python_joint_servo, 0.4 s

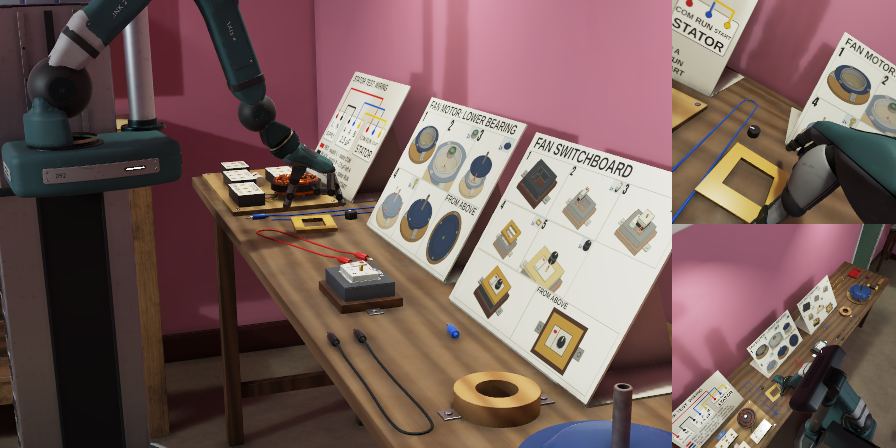R joints -86 35 127 -21 19, 73 494 59, -19 7 -98, 34 94 0, 71, tips 15 -12 123, 15 103 125, 6 43 74. Torso joints 628. Base. Camera 1856 -248 509, -89 39 -25, 41 91 -3
arm.servo_j([-1.493, 0.616, 2.221, -0.367, 0.336])
arm.gripper.move(0.071)
arm.move_thumb(0.015, -0.012, 0.123)
arm.move_index(0.015, 0.103, 0.125)
arm.move_middle(0.006, 0.043, 0.074)
torso.move(0.628)
base.move(0.000, 0.000, 0.000)

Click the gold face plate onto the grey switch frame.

arm.servo_j([-1.498, 0.631, 2.216, -0.379, 0.330])
arm.move_thumb(0.015, -0.013, 0.123)
arm.move_index(0.015, 0.106, 0.124)
